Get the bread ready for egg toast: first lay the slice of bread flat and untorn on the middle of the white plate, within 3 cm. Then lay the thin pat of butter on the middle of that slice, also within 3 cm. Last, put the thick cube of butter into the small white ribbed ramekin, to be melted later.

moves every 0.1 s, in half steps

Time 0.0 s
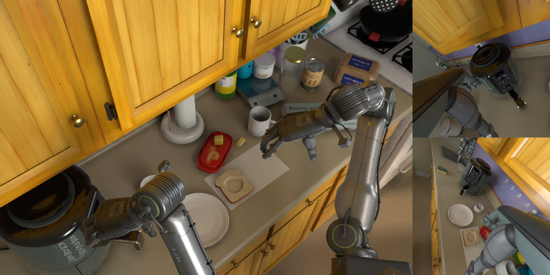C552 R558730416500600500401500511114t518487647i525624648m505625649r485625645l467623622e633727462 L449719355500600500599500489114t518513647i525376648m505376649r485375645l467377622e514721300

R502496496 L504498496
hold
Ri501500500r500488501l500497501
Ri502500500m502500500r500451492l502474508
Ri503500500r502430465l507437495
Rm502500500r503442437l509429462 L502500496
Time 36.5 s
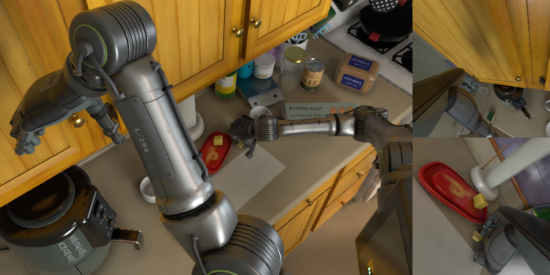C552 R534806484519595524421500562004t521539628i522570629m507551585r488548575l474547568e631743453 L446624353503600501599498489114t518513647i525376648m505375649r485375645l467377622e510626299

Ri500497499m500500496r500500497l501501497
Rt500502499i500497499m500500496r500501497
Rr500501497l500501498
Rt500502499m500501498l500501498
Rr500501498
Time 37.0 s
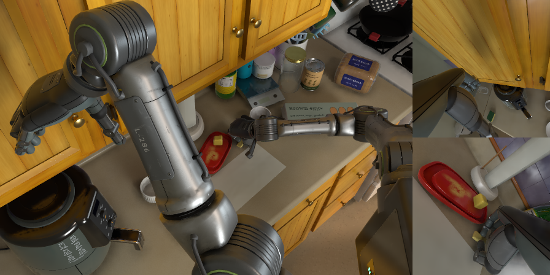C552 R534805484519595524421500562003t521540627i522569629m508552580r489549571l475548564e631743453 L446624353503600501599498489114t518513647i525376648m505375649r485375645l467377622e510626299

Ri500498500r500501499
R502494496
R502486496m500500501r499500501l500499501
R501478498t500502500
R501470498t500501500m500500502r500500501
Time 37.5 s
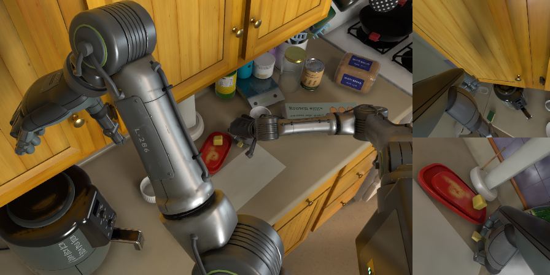C552 R534804484519595524421500561002t521540627i522568630m508552581r488549572l474548565e631742454 L446624353503600501599498489114t518513647i525376648m505375649r485375645l467377622e510626299

R503456499m500500502r500500502l501500502
R503436499m500500503
R496424485r500500503l501500502
R484420461501496498500i500499500m500500503l500499502
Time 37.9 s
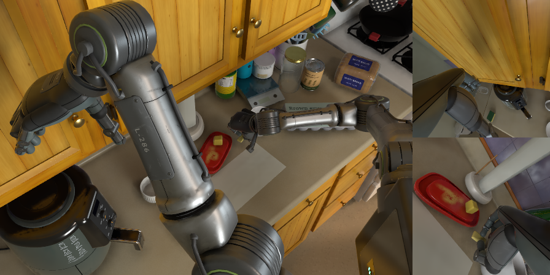C552 R534795484519595524421500561002t521540628i522568630m508552583r488549574l475548567e631735459 L446624354503600501599498489114t518513647i525376648m505375649r485375645l467377622e510626299

R469434428499492497500
R454456401499486497500m500500502r500499502
R443478382497484496500l501500501
R438490370497484496500m500500501
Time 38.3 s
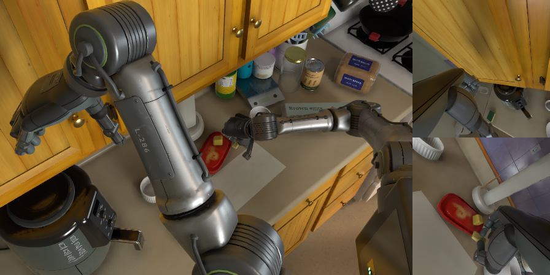C552 R527788469518595525417501556002t521540628i522568630m508552586r488548577l475547569e625740457 L446624353503600501599498489114t518513647i525376648m505375649r485375645l467377622e510626299

R436496365498482495500m500500501
R434496364498482495500l500500501
R435498362497482496500
R437496363497482496500m500500501
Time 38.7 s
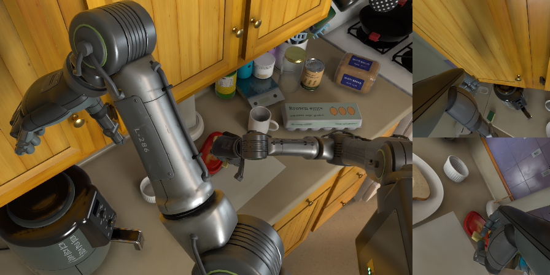C552 R516788448518595526412504548002t521540628i522568630m508552586r488548577l475547570e612759441 L446624353503600501599497489114t518513647i525376648m505375649r485375645l467377622e510626299

R437496363497482496500
R435496362497482496500r500500501
R434498364498482495500
R435498362498482495500
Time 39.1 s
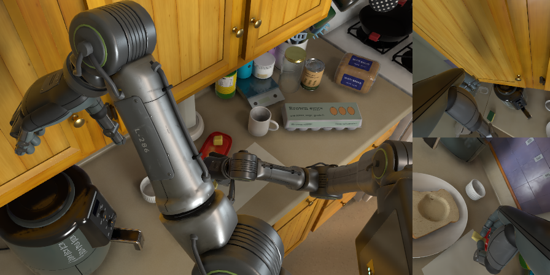C552 R506788428517595526408506539002t521540628i522568630m508551587r488548578l475547570e597774418 L446624353503600501599498489114t518513647i525376648m505375649r485375645l467377622e510626299

R438500366500482496500
R439504371499484497500
R447514386499486497500
R457526407498488499500
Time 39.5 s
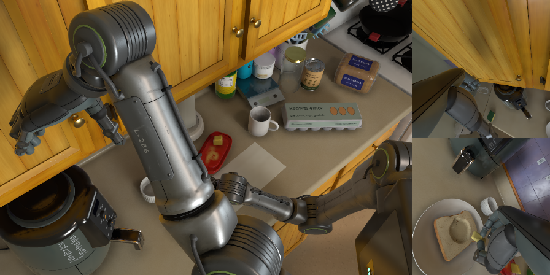C552 R496790408517595527405508531002t521540628i522568630m508551587r488548578l475547570e584780393 L446624353503600501599497489114t518513647i525376648m505375649r485375645l467377622e510626299

R472528435
R486520462500494500500
hold
hold
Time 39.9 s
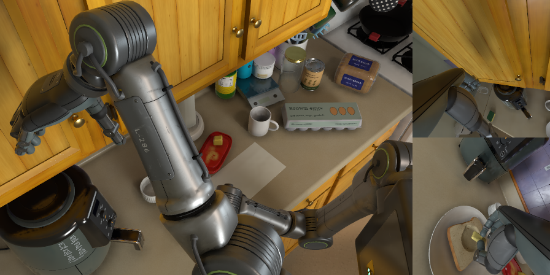C552 R493793402517595528404509528002t521540628i522568630m508551587r488548578l475547570e582782382 L446624353503600501599498489114t518513647i525376648m505375649r485375645l467377622e511626299

hold
hold
hold
R501512498
R501524498
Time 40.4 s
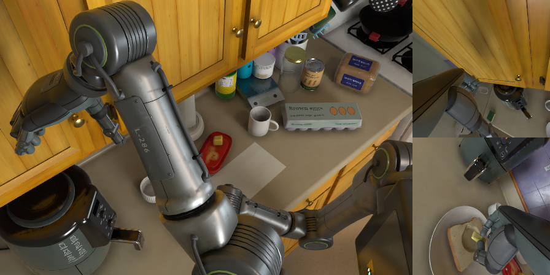C552 R493793402516595528404509528002t521540628i522568630m508551587r488548578l475547570e583782381 L446624353503600501599498489114t518513647i525376648m505375649r485375645l467377622e511626299

R503534499
R504534497
R504530497
R502524496
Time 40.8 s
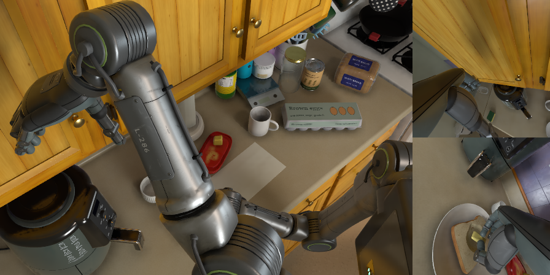C552 R493799402517595528404509528002t521540628i522568630m508551587r488548578l475547570e585782380 L446624353503600501599498489114t518513647i525376648m505375649r485375645l467377622e511626299

R502516496
hold
hold
hold
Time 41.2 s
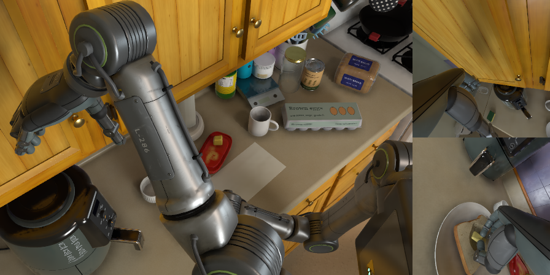C552 R493801402517595528404509528002t521540628i522568630m508551587r488548578l475547570e587783379 L446624353503600501599498489114t518513647i525376648m505375649r485375645l467377622e511626299

hold
Rt500500501i500500499
Rt500497501i500504500m500500501
Rt500494500i499509500r500500501l500500501
Rt500493500i499509500m500500501
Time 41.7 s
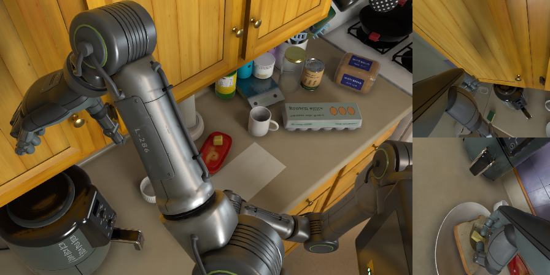C552 R493801402517595528404509528009t521536628i521574630m508551588r488548578l474547570e587783379 L446624353503600501599498489114t518513647i525376648m505375649r485375645l467377622e511626299

Rt500496500i499506500
Rt500498500
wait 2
R503490499
R503476499
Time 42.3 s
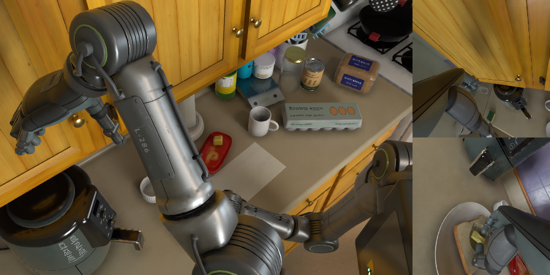C552 R494801402517595528404509528014t521533628i521578630m508551588r488548579l474547571e587783379 L446624353503600501599498489114t518513647i525376648m505375649r485375645l467377622e511626299

R501454498
R501432498
R501430498
R501450498
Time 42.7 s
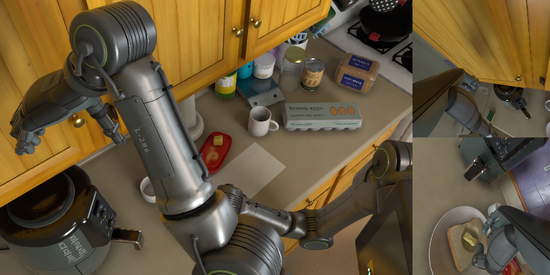C552 R493792402516595528404508528014t521533628i521578630m508551588r488548579l474547571e583782382 L446624353503600501599498489114t518513647i525376648m505375649r485375645l467377622e511626299

hold
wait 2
R504496497
hold
Rt500499501i499502502
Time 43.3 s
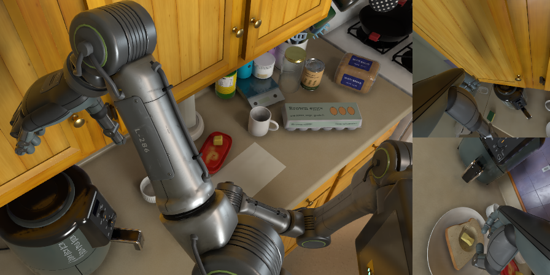C552 R494790402516595528404509528014t521533628i521578630m508551588r488548579l474547571e581781382 L446624353503600501599498489114t518513647i525376648m505375649r485375645l467377622e511626299

Rt501492510i498511512
Rt500477519i496527519
Rt499467518i498536515
Rt498467509i500529505
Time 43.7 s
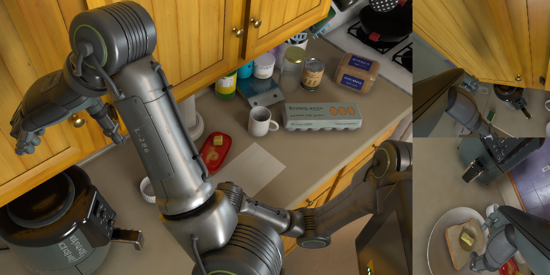C552 R494790402517595528404509528050t521511647i517607649m508551588r488548579l474547571e581781382 L446624353503600501599498489114t518513647i525376648m505375649r485375645l467377622e511626299

Rt498478501
Ri501507498
Rt499495499
hold
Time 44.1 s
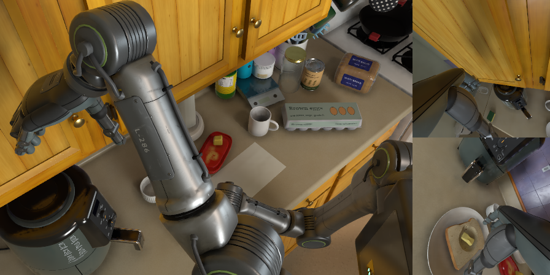C552 R494790402517595528404509528081t519489647i518623648m508551588r488548579l474547571e581781382 L446624353503600501599498489114t518513647i525376648m505375649r485375645l467377622e511626299

Rt499501500i500497501
R504482513499506502500t500505501i500490502
R510460534498516504500t500508501i500487502
R516448566496526507500t500510500i500487500
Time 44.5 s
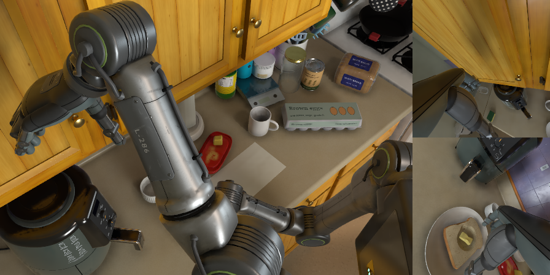C552 R494788404517595527405508530072t518493648i518614649m508551588r488548579l474547571e580781385 L446624353503600501599498489114t518513647i525376648m505375649r485375645l467377622e511626299

R521452591495536511500t500511500i500489500
R527466612494544513500t500510500i500490500
R529480620493548514500t500510500i500490500
R530488623493550514500t500511500i500490500
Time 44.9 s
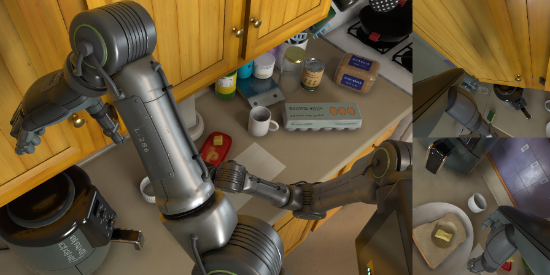C552 R497782420516597520413504550052t518506648i518600649m508551588r488548579l474547571e582776406 L446624354503600501599498489114t518513647i525376648m505375649r485375645l467377622e511626299

R532494623493550514500t500511500i500490500
R532496623493550514500t500510500i500489500
R531496625493550514500t500510500i500494500
R531496625493550514500t500510500i500495500
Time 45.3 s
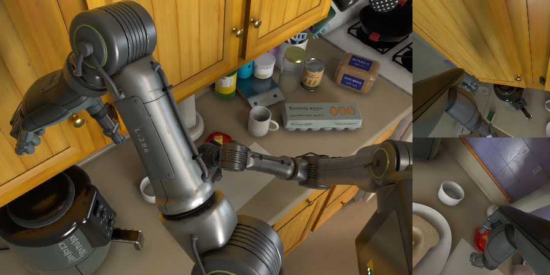C552 R502782439513598512429500571032t518519648i518587649m508551588r488548579l474547571e589767427 L446624353502600501599498489114t518513647i525376648m505375649r485375645l467377622e510626299

R531496625493550514500t500500499i500497500
R534496624493550514500t500503499i500491499m500500498r500500498l501500498
R532494623494550513500t500501500i500498500m499500500r499500500l501500500
R533494622496550513500t500504501
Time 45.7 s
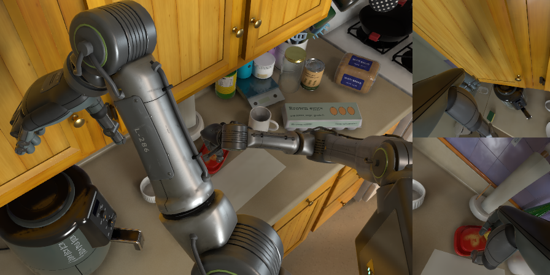C552 R506782458508600505451500587025t518524648i518581649m508551587r488548578l475547570e597755444 L446624354502600501599498489114t518513647i525376648m505375649r485375645l467377622e510626299

R531496616496548513500t500504500r500500501l500500501
R528498606496542513500i500497499
R525504589496536512500i499500500
R518504563498526508500
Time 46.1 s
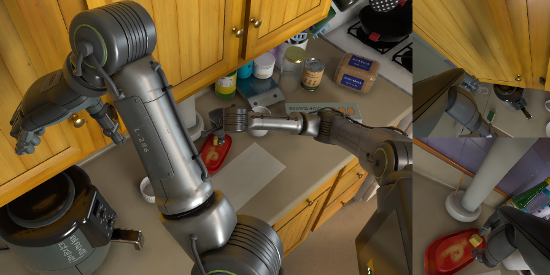C552 R510783475502600500473500596021t518528648i518582649m507551588r488548578l475547571e602745455 L446624354503600501599498489114t518513647i525376648m505375649r485375645l467377622e510626299

hold
hold
hold
R503496499
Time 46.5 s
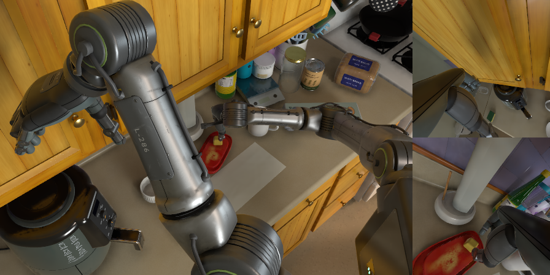C552 R511783480500600500480500598022t518528648i518583649m507551588r488548578l475547571e603743456 L446624353503600501599498489114t518513647i525376648m505375649r485375645l467377622e510626299

hold
R503498499
R501510498500504500500
R498524499500508500500
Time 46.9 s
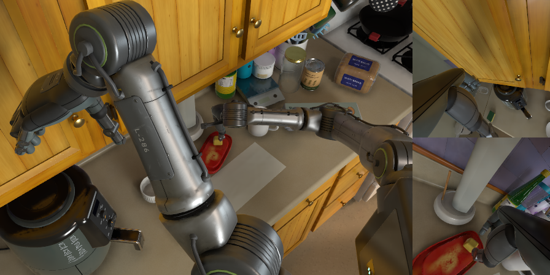C552 R511784480500600500481500598022t518528648i518583649m507551588r488548578l475547571e603743456 L446624354503600501599498489114t518513647i525376648m505375649r485375645l467377622e510626299

R496536498500508500500
R498538499500506500500
R499538497500504500500
R501534498
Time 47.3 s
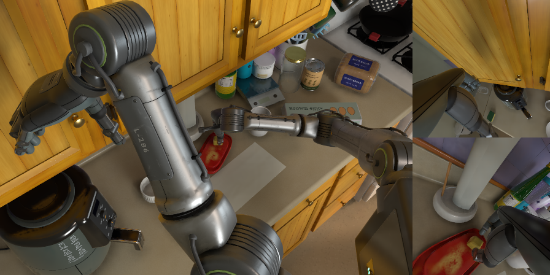C552 R510790480500600500484500599022t518528648i518583649m507551588r488548578l475547571e601747453 L446624353503600501599498489114t518513647i525376648m505375649r485375645l467377622e510626299

R502526496
R504514497
hold
hold
hold
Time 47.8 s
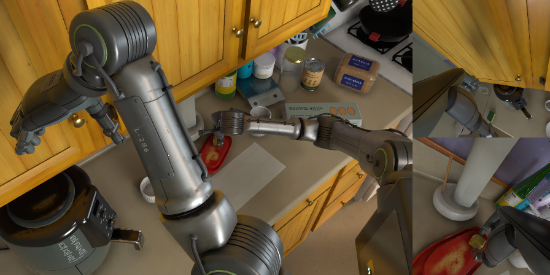C552 R511793480500600500484500599022t518528648i518583649m507551588r488548578l475547571e601750451 L446624353503600501599498489114t518513647i525376648m505375649r485375645l467377622e510626299

Rt499501501i500496500
Rt499504501i500494500
Rt500508500i500494499
Rt500506500i500493500
Rt500506500i500495500
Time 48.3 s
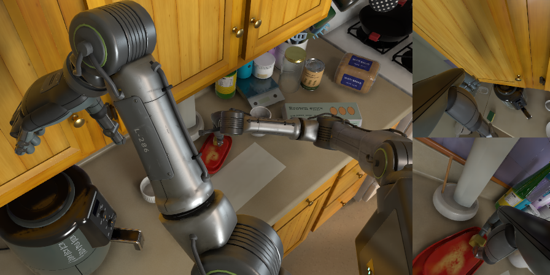C552 R510793480500600500484500599012t518534648i518577649m507551588r488548578l475547571e601750451 L446624353503600501599498489114t518513647i525376648m505375649r485375645l467377622e510626299

Rt500502499i500498499
Rt500506498i500494498m500501498r500501497l500500498
Rt500506499m501500497r500500496l501500497
Rm501500496
Ri501495499m500500496r500501497l501501497
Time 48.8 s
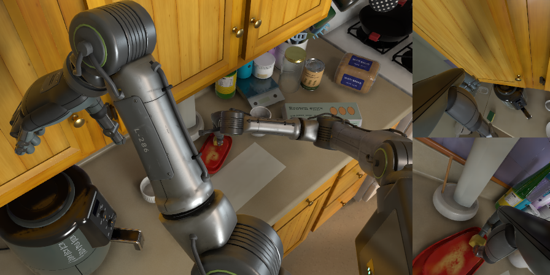C552 R510793480500600500484500599010t517536648i518575649m508552585r488548575l475547568e601750451 L446624354503600501599498489114t518513647i525376648m505375649r485375645l467377622e510626299

Rl500501498
Rm500500498r500501498l500501498
hold
R501494498m500500499
R501478498
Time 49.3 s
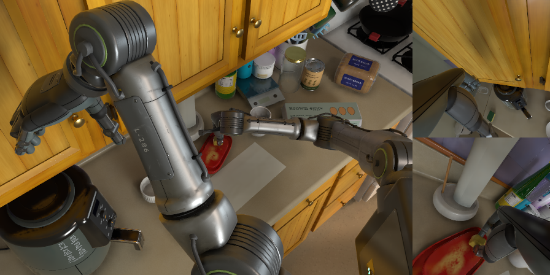C552 R510793480500600500484500599009t517536648i519574649m508552582r488549573l475548566e601749451 L446624353503600501599498489114t518513647i525376648m505375649r485375645l467377622e510626299

R500458496
R496432491
R481420479
R454430454500498500500
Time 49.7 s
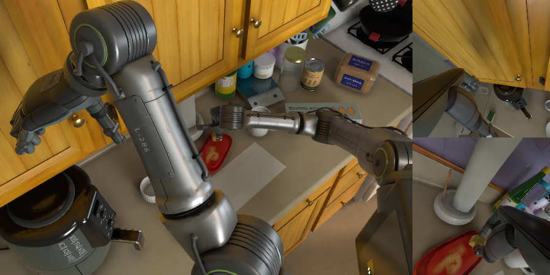C552 R509784479500600500484500599009t517536648i519574649m508552581r488549573l475548566e600746454 L446624354503600501599498489114t518513647i525376648m505375649r485375645l467377622e510626299

R428452430500496500500
R406474410
R396488401500496500500
R393494397500496500500
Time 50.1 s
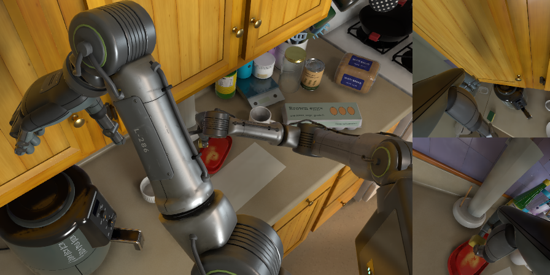C552 R494780466500600500482500598009t517536648i519574649m508552581r488549573l475548566e584752445 L446624353503600501599498489114t518513647i525376648m505375649r485375645l467377622e510626299

R393494397500494500500
R393496397
R393496397500496500500
R391496396502496501500
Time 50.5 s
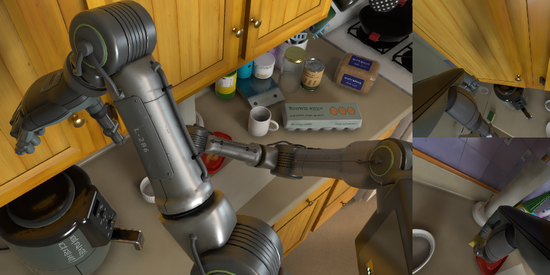C552 R477780451500600499480501598009t517537648i519574649m508552581r488549573l475548566e565758429 L446624354503600501599498489114t518513647i525376648m505375649r485375645l467377622e510626299

R391496396502494501500
R395496398
R401498403500496500500
R415504415500496500500
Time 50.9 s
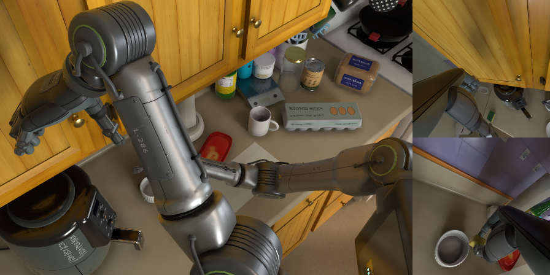C552 R461780436500600500478501597009t517537648i519574649m508552581r488549573l475548566e549758412 L446624353503600501599498489114t518513647i525376648m505375649r485375645l467377622e510626299

R433508433
R459506457
hold
hold
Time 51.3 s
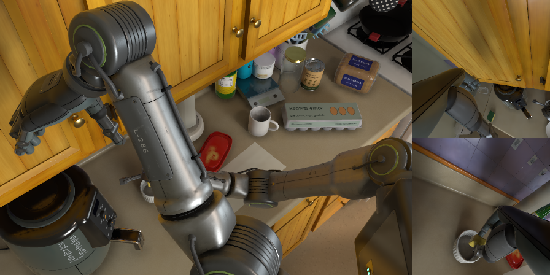C552 R454781429501600500477501597009t517537648i519574649m508552581r488549573l475548566e542757403 L446624353503600501599498489114t518513647i525376648m505375649r485375645l467377622e510626299

R502498496
hold
hold
R500514500
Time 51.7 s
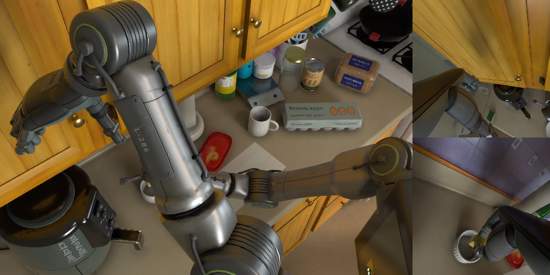C552 R453781429500600500477500597009t517537648i519574649m508552581r488549573l475548566e542757403 L446624354503600501599498489114t518513647i525376648m505375649r485375645l467377622e510626299

R497530501
R499542502
R500542500
R501540498
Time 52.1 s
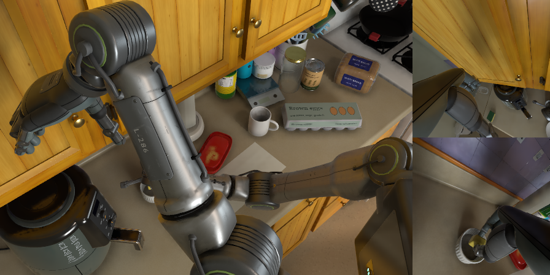C552 R453788429500600499477501597008t517537648i519574649m508552581r488549573l475548566e543758402 L446624353503600501599498489114t518513647i525376648m505375649r485375645l467377622e510626299

R502538496
R502536496
R504534497
R504524497
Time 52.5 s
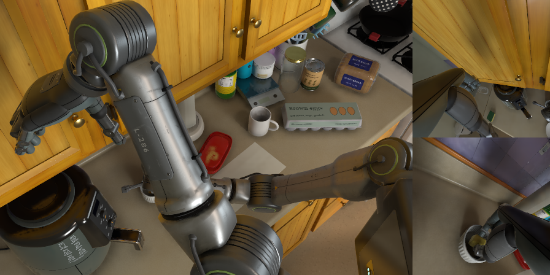C552 R453794429500600499477501597008t517537648i519574649m508552581r488549573l475548566e544760401 L446624353503600501599498489114t518513647i525376648m505375649r485375645l467377622e510626299

hold
hold
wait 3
Rt501502499i500499500m500500501r500500501l500500501
Rt500497499i499504500m500500503r500500502l500500502
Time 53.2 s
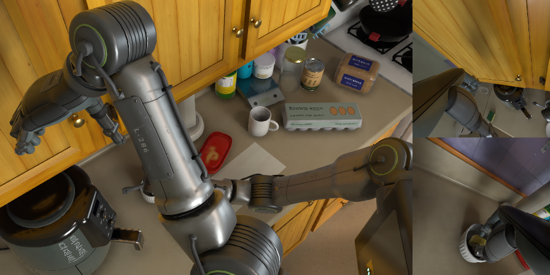C552 R453795429500600500477500597008t517537648i519574649m508552582r489549573l475548566e545760401 L446624353503600501599498489114t518513647i525376648m505375649r485375645l467377622e510626299

Rt500494500i499507500r500499506
Rt500493500m500500503l500500502
Rm500500503r500500503l500500502
hold
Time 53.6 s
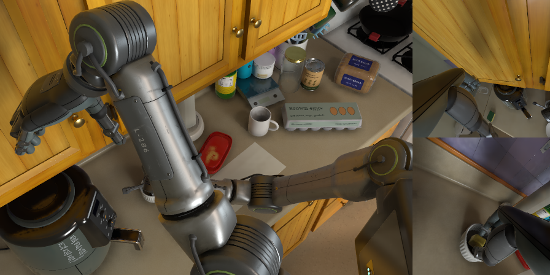C552 R453795429500600500477500597015t518532647i518579649m508552586r489548578l474548569e545760401 L446624353503600501599498489114t518513647i525376648m505375649r485375645l467377622e510626299

Ri500503501m499500502l500499501
Ri500504501m499500502l500499501
Rt500496501
R501496498m500500501l501500501
R501484498t500495501i499504500l501500501
R501468498
R504442500
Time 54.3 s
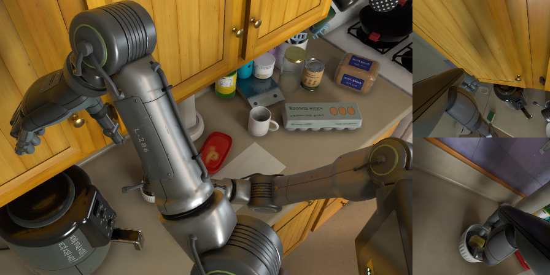C552 R453793429500600500477500597020t518529648i518583649m507552588r489548578l475547571e544760401 L446624354503600501599498489114t518513647i525376648m505375649r485375645l467377622e510626299

R511422501502498501500i500499500
R530414511505492503500t500501500i500498500
R551416523508486502500t500502500
R573428537512480504500
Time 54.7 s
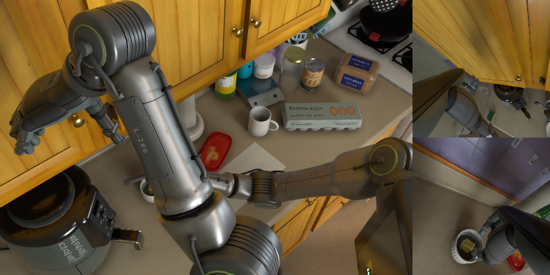C552 R456782431499600502474498596020t518529648i518582649m507552588r489548578l475547571e545759405 L446624353503600501599497489114t518513647i525376648m505375649r485375645l467377622e510626299

R586438543512478504500
R587448541512478504500
R576458536510480503500
R552472522508486502500
